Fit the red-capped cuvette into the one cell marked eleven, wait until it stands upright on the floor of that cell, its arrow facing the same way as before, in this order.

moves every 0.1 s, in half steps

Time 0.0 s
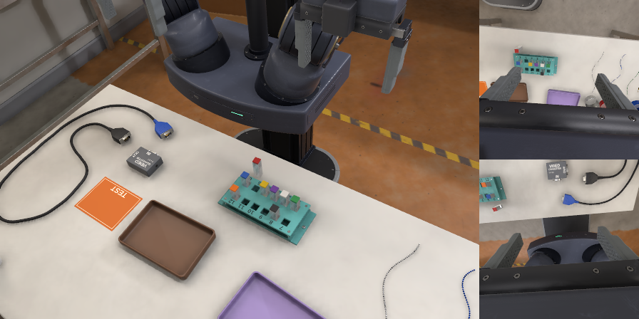C549 R443586402500600500418500557110e431544477 L523588359500600500582500443110e547546432

R499498504 L499498504500500500495
L493502507500508500500
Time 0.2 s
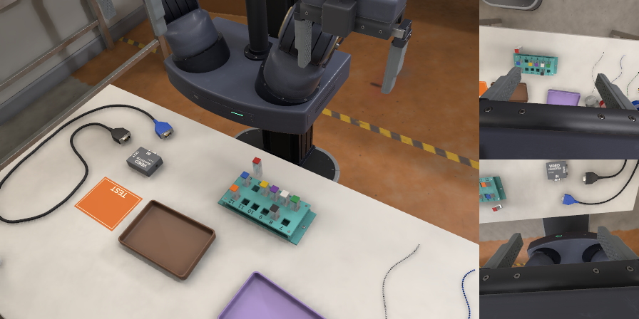C549 R443586402500600500418500557110e431544477 L523588359500600500582500443110e547546432

L482508509500518500485
L471516515500528500500
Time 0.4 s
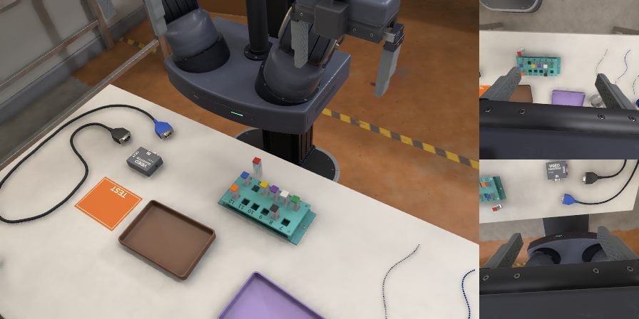C549 R443586402500600500418500557110e431544477 L521590360500600500577500437104e547546432

L460524517500536500474
L456532520498538500500
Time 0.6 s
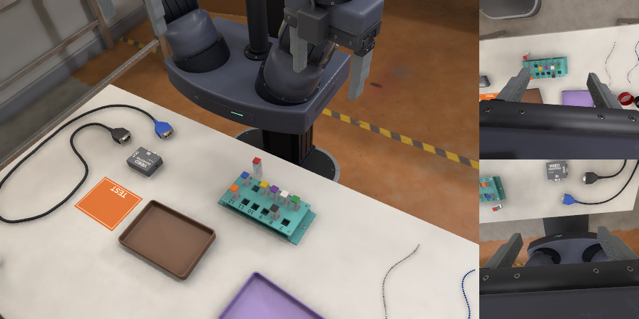C549 R443586402500600500418500557110e431544477 L516593361500600500568500427084e547546432

L451538521498540500489
L451540521500540500500
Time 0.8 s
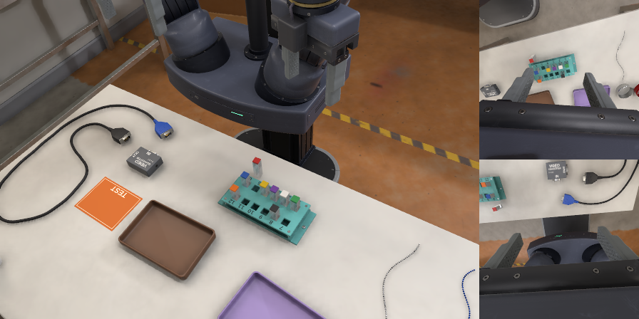C549 R443586402500600500418500557110e431544477 L511597363501600500557499418073e548546432

L454542520500542500489
L456542518500540502500
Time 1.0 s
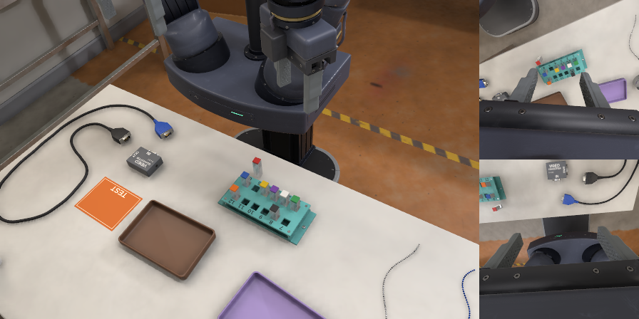C549 R443586402500600500418500557110e431544477 L507601365501600500544500410062e547546432

L458546521500540502489
L460548519500540500500
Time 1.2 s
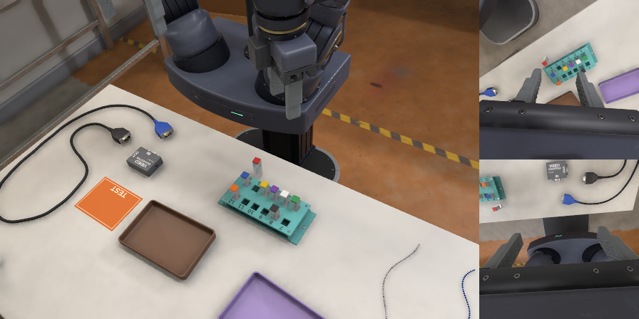C549 R443586402500600500418500557110e431544477 L502607367500600500530500405051e547546431

L462550517500540500489
L463552515500540500500
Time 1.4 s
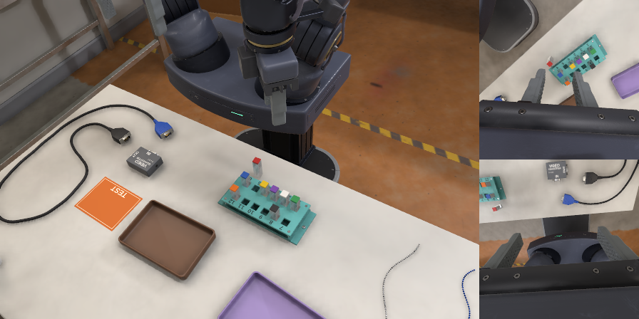C549 R443586402500600500418500557110e431544477 L498612368500600500516500401040e546546430

L466552516500540500492
L469554515500540500500
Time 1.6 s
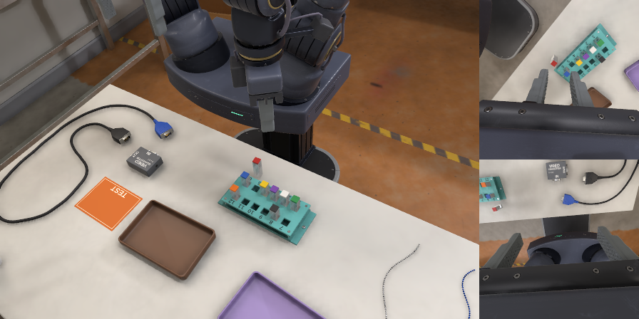C549 R443586402500600500418500557110e431544477 L495618369501600500502500400032e545546428

L473558513500540502500
L476560510500540502500
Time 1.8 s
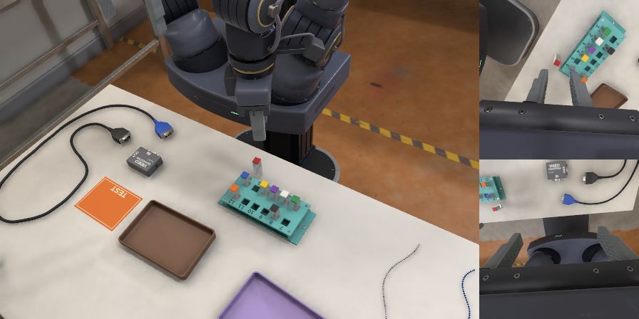C549 R443586402500600500418500557110e431544477 L492624370500600500487500401032e544546426

L482562509500540500500
L486556508500538500500
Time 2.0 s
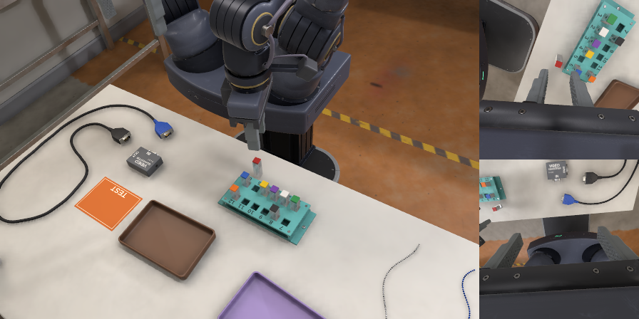C549 R443586402500600500418500557110e431544477 L490631371500600500473500404032e543546423

L491548506500536500500
L495540505500534502500
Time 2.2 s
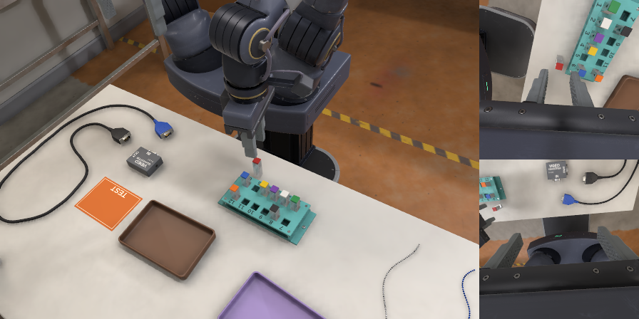C549 R443586402500600500418500557110e431544477 L489636371500600500461501408032e541546421

L498528502500528502500
L500514502498518500500
